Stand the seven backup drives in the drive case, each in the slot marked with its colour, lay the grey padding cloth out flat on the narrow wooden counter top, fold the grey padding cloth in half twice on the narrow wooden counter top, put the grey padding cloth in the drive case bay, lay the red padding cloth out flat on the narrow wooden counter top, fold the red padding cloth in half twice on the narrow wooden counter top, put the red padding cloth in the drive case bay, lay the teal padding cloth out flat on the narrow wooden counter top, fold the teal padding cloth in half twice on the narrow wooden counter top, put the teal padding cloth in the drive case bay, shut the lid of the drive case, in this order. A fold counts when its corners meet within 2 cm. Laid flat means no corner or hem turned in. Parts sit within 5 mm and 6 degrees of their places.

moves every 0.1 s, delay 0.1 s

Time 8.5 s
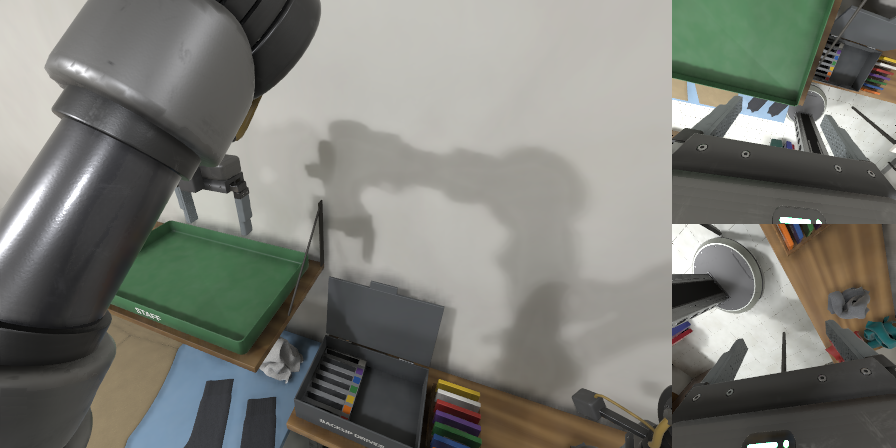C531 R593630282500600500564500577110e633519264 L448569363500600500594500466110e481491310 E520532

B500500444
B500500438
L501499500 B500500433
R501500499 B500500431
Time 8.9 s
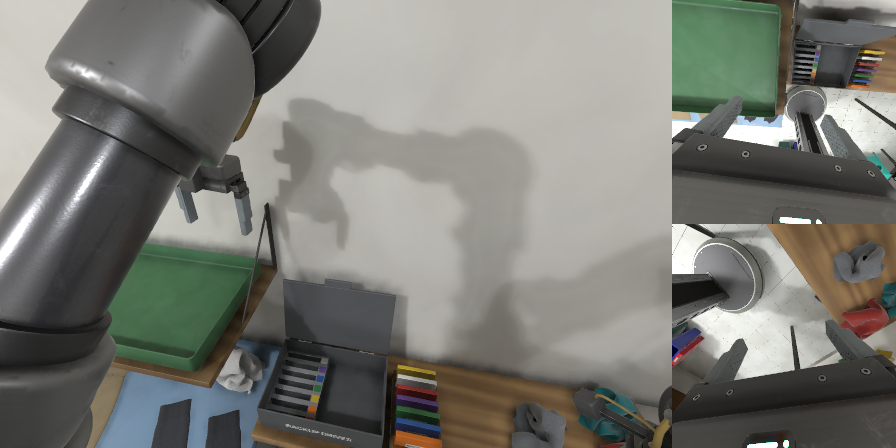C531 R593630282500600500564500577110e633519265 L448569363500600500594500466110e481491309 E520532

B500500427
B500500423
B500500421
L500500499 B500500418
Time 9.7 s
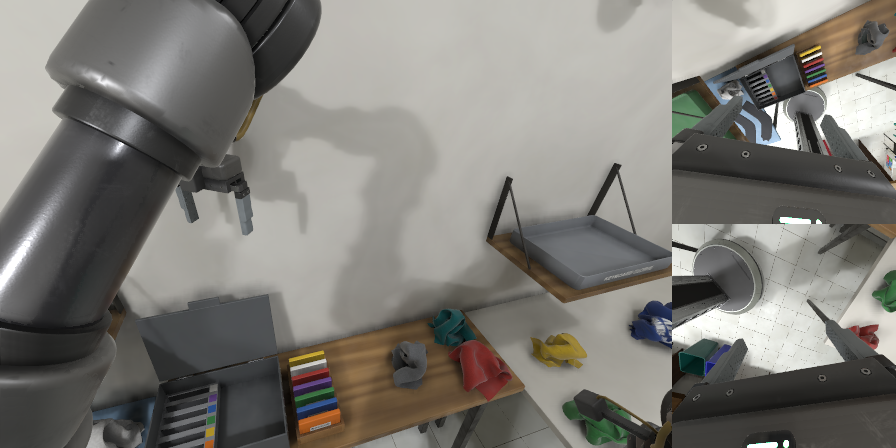C531 R593630282500600500565500576110e633519266 L448569363500600500594500466110e480491309 E520532

B500500415
B500500416
B500500419
B500500419
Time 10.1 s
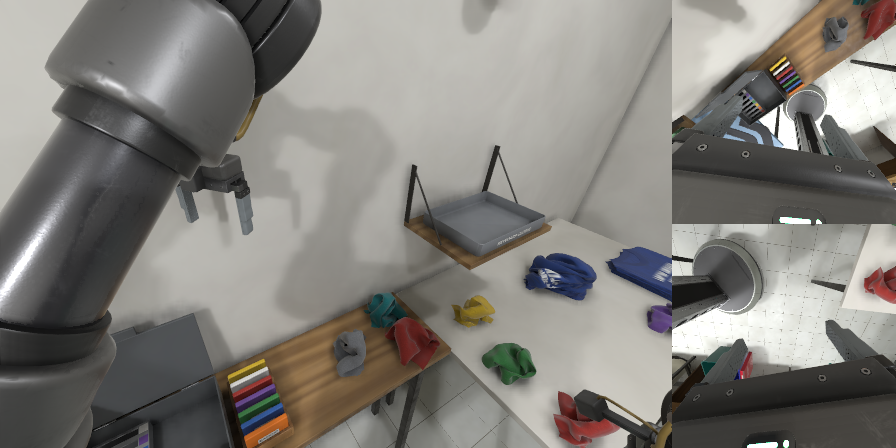C531 R593630282500600501565500576110e634519262 L448568363500600500594500466110e483491310 E520532

B500500421
B500500425
B500500430
B500500434
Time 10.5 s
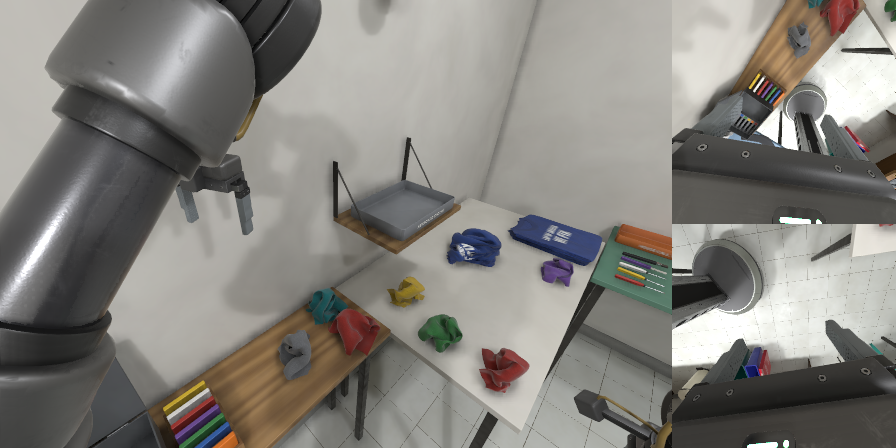C531 R593630282499600501565500576110e633519265 L448568363500600500594500466110e480491310 E520532

B500500438
B500500443
B500500448
L499500499 B500500454
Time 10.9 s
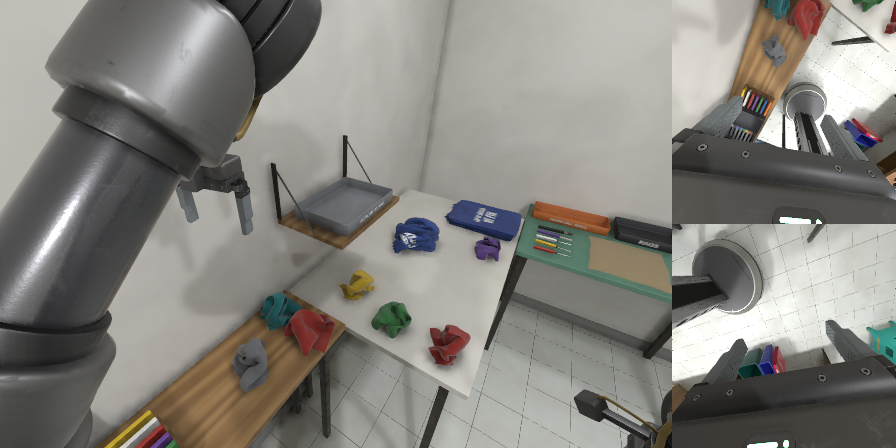C531 R593630282500600501565500576110e634519264 L448568363500600500594500466110e481491310 E520532

B500500460
L498500500 B500500465
R499499501 B500500472
B500500479
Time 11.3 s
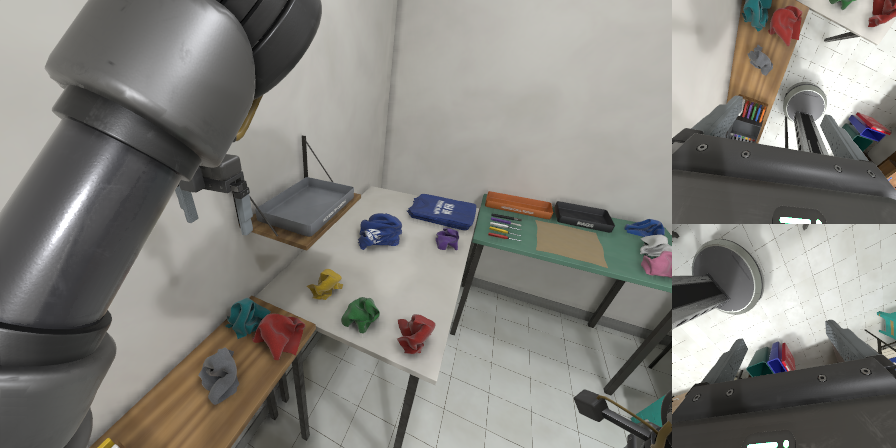C531 R593630282500600501565500576110e634519262 L448568363500600500594500466110e482491310 E520532

B500500485
R498500501499499499500 L498500500 B500500492
hold
R499500500500500500500
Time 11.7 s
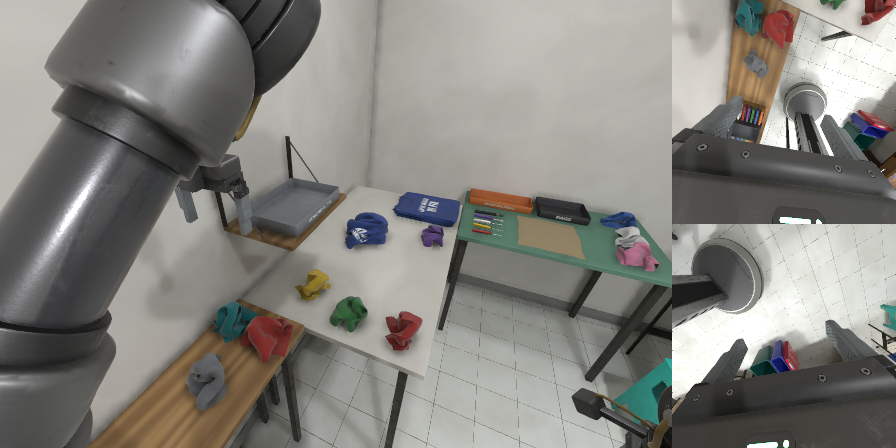C531 R593630282500600500564500577110e634519262 L448568363500600500594500466110e482491310 E520532

hold
L500500499
hold
hold
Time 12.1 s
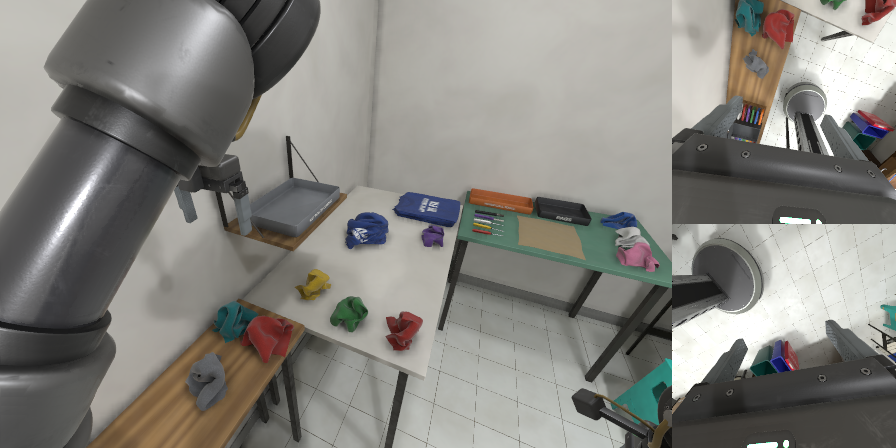C531 R593630282500600500564500577110e634519262 L448568363500600500594500466110e483491310 E520532

hold
hold
hold
L499500500500499500500
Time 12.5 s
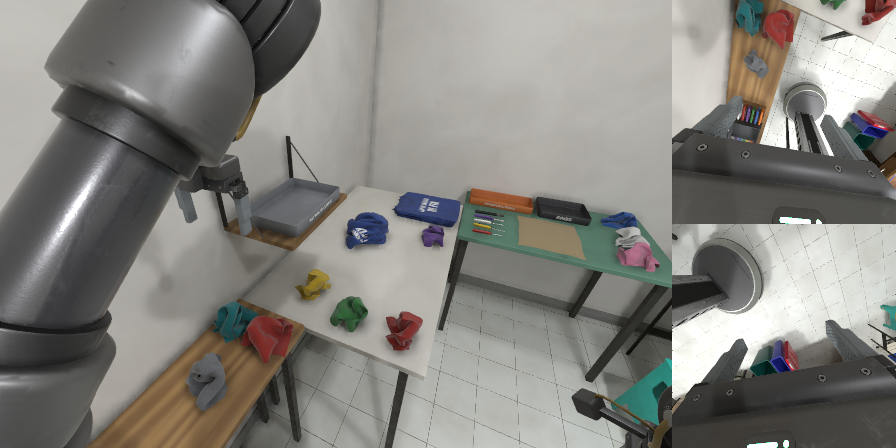C531 R593630282500600500564500577110e634519262 L448568363500600500594500466110e483491310 E520532

L497501499500498501500
L494503499499496502500
L491505499499494502500e502507506
L488506500499492503500e502509508
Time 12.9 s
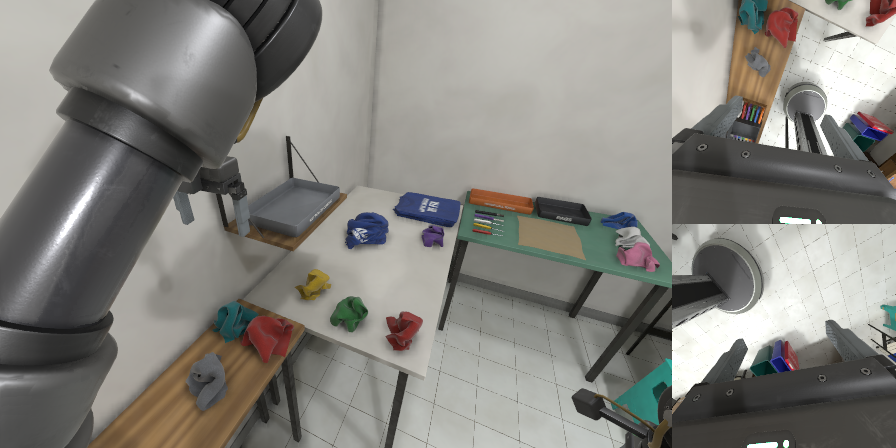C531 R593630282500600500564500577110e634519262 L446569362498600499595501470110e483491311 E520532

L486508499498490504500e503510509
L483508498498488505500e503511510
L481509497498487505500e503514512
L479509496499486506500e504516513
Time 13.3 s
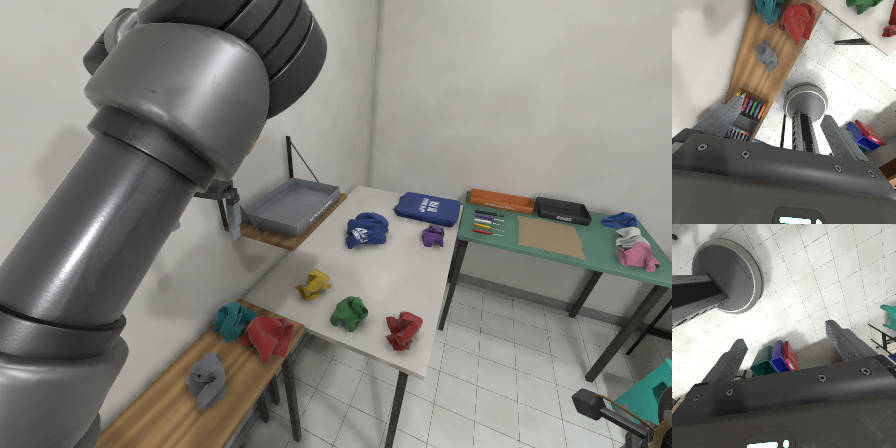C531 R593630282500600500564500577110e634519262 L440572362493600496599506484110e484495314 E520532

L476509496499484508500e505518513
L474509495499482509500e505520514
L472509494499480510500e505523515
L471509493499479511500e505525516
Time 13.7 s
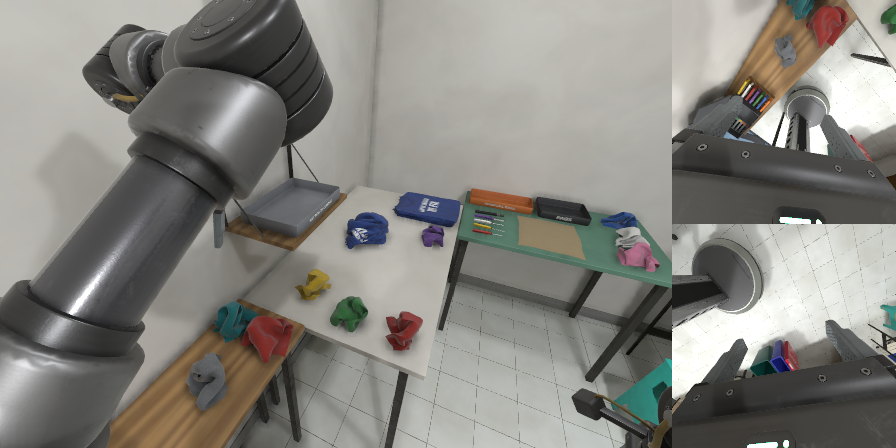C531 R593630282500600500564500577110e634519262 L430576360484598492598517508110e485503320 E520532

L470508492500479513500e505528516
L469506491501478514500e505530516
L469504490502477515500e506533515
L469502489502476517500e505534515
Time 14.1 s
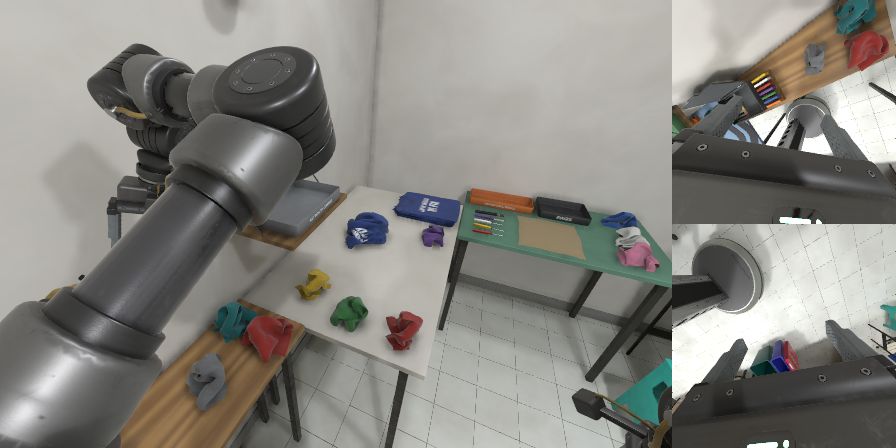C531 R593630282500600500564500577110e634519262 L418579357470594485587534537110e487513326 E520532

L469500488503476519500e506538514
L470497488505477520500e506541513
L472494489506477522500e506544512
L475491489508477524500e505547510
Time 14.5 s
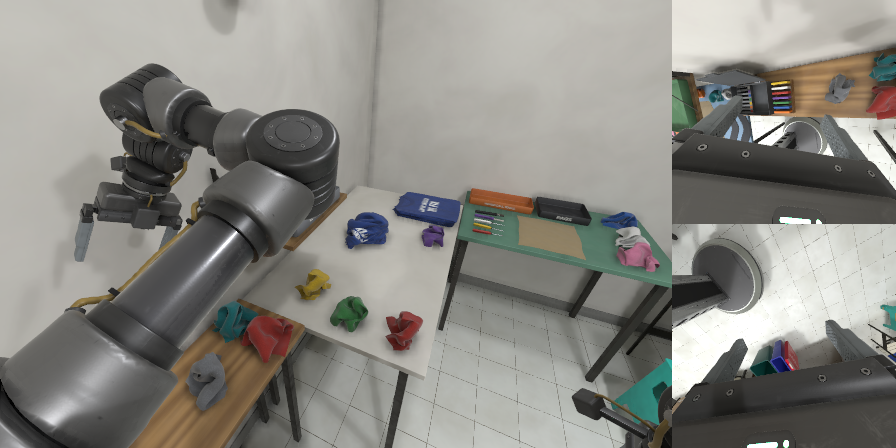C531 R593630282500600500564500577110e634519262 L405578352452585477558550565110e489528332 E520532

L478489490509478525500e505548508
L481487491511480526500e505551506
L484485493513482528500e503554503
L489484494514484529500e502557500
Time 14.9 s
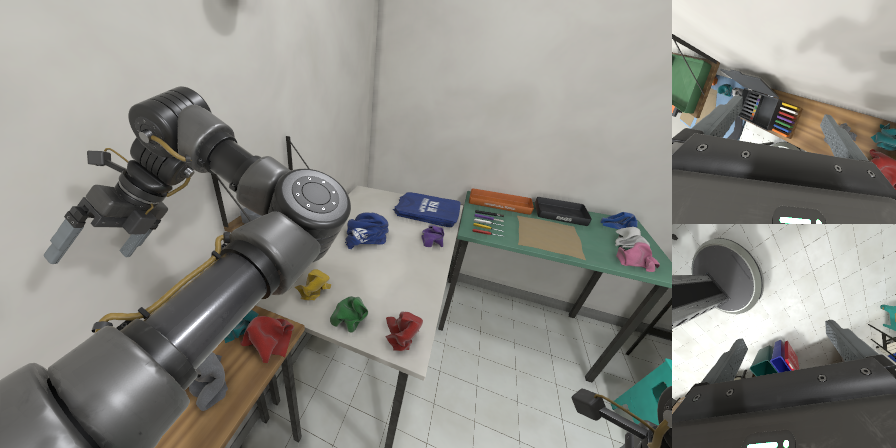C531 R593630282500600500564500577110e634519262 L396574348433568471516552584110e491548335 E520532

L494482497516486530500e502556496
L500482499518489530500e501556493
L506483502519492531500e499559489
L512484504520495531500e497560485
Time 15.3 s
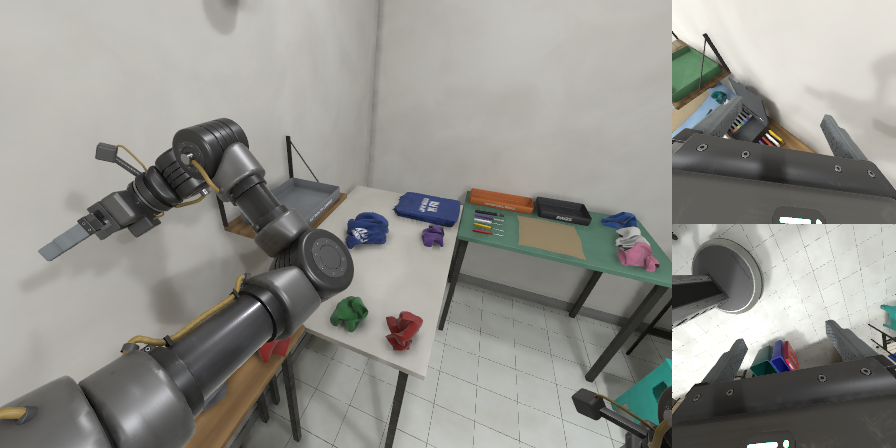C531 R593630282500600500564500577110e634519262 L395566347413539470479525594110e492576333 E520532

L516484506520499532500e495561482
L518482507519502533500e490561479
L519476507516504536500e481562478
L520465505512505541500e469562479
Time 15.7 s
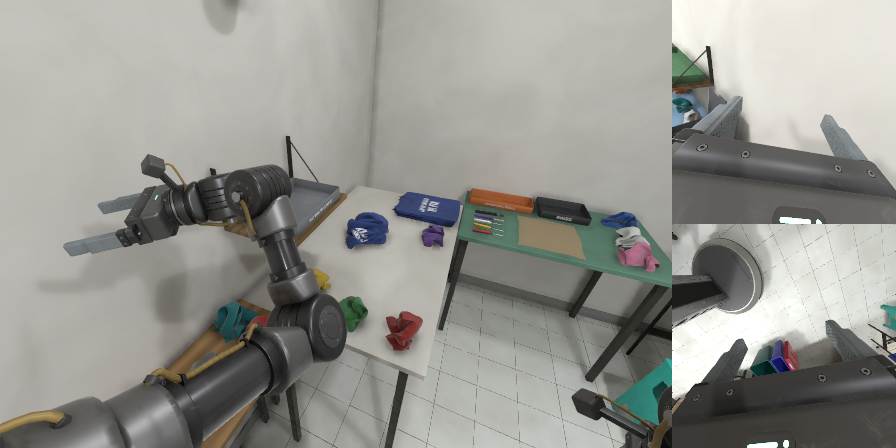C531 R593630282500600500564500577110e634519262 L403558350403502477477488597110e487600325 E520532

L524451504505503548500e453563480
L535441503498499555500e436559482
L549442503495494558500e423551483
L564456502494491559500e417541483
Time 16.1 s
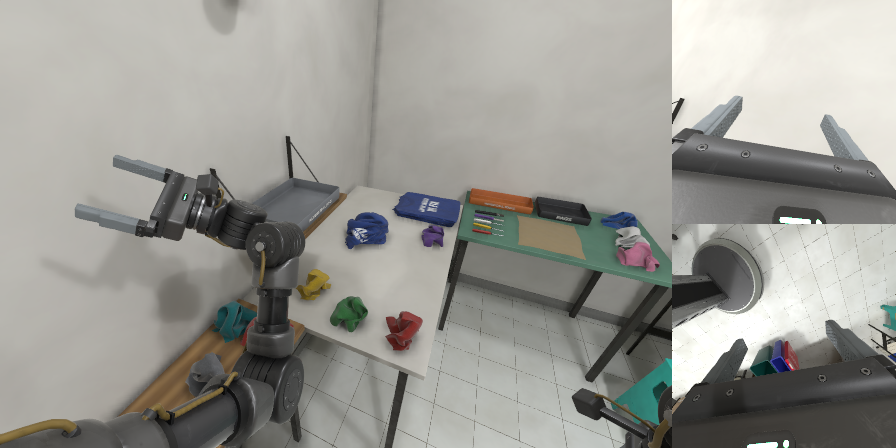C531 R593630282500600500564500577110e634519262 L414539351419445479491475597110e472619319 E520532

L577477501496490557500e414531481
L586502499498492556500e412522478
L589528496501497555500e412513476
L585552493501504554500e413503475
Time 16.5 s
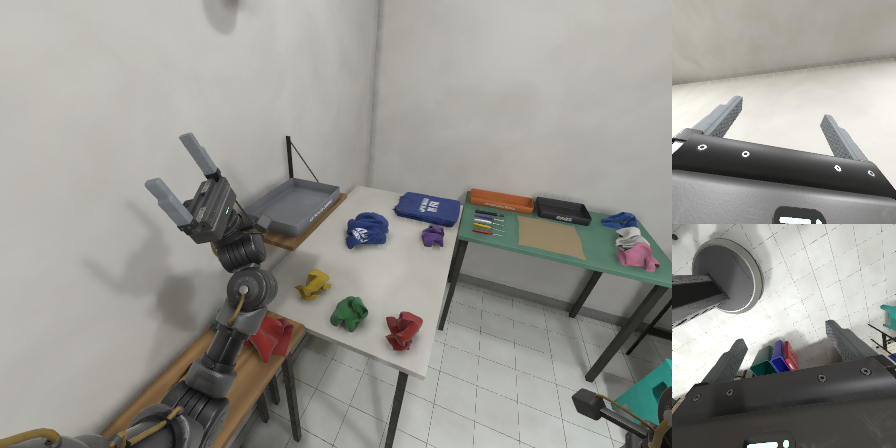C531 R593630282500600500564500577110e634519262 L446533352484404477501476597110e440632311 E520532

L580571490498515555500e415492478
L576580491488530557500e422480486
L573579497472543557500e436471499
L567567506460544554500
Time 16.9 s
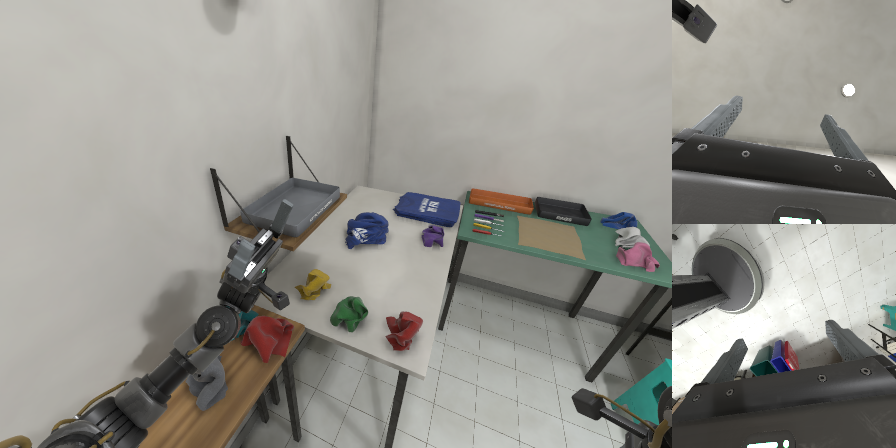C531 R593630282500600500564500577110e634519262 L479562348548415479542502591110e409631302 E520532

L558553513455537547500
L548542516455528541500e484473520
L540539517455520537500e489474521
L532538518456514534500e491475520
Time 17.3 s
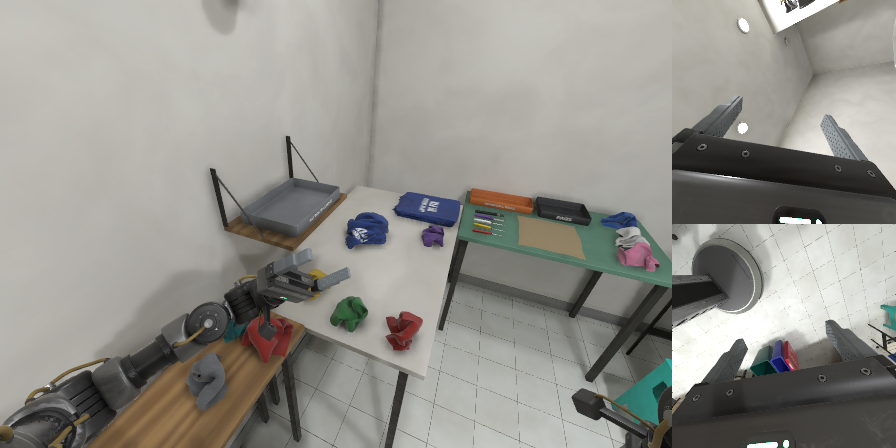C531 R593630282500600500564500577110e634519262 L501583353585448489552577536110e396621307 E520532

L526539518456508532500e494477519
L519540518457503531500e494477518
L513543518458499530500e495477517
L506543517460495528500e496477516
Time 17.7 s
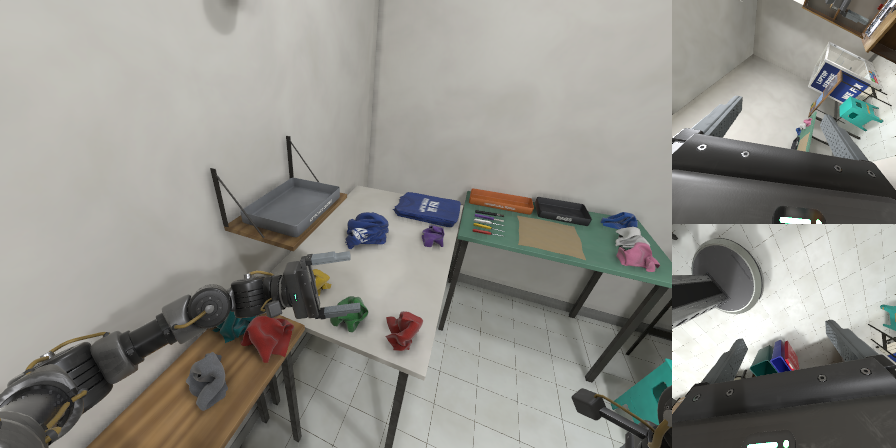C531 R593630282500600500564500577110e634519262 L511601359599486500513596474110e394612315 E520532

L500543514462492526500e497478515
L496542511464489525500e498479515
L494541507466488524500e501480515
L494538501469487522500e503481515
